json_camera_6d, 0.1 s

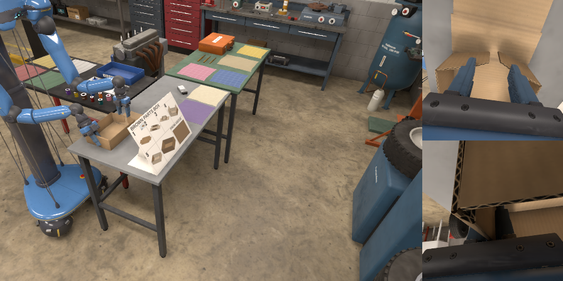R -650 13 1623, 45 82 36, 39 -54 75, 14. L -559 -173 1784, -5 78 62, 92 28 -27, 54. Base. Camera 1093, 6 -78 -62
{"right": {"position": [-0.650, 0.013, 1.623], "rotation": [-0.807, 0.196, 0.557, 0.386, -0.537, 0.750], "gripper": 0.014}, "left": {"position": [-0.559, -0.173, 1.784], "rotation": [0.385, -0.560, 0.733, 0.921, 0.276, -0.273], "gripper": 0.054}, "base": [0.000, 0.000, 0.000]}

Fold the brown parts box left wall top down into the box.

{"right": {"position": [-0.650, 0.025, 1.631], "rotation": [-0.814, 0.193, 0.548, 0.392, -0.514, 0.763], "gripper": 0.009}, "left": {"position": [-0.560, -0.167, 1.788], "rotation": [0.387, -0.555, 0.736, 0.920, 0.286, -0.268], "gripper": 0.056}, "base": [0.000, 0.000, 0.000]}
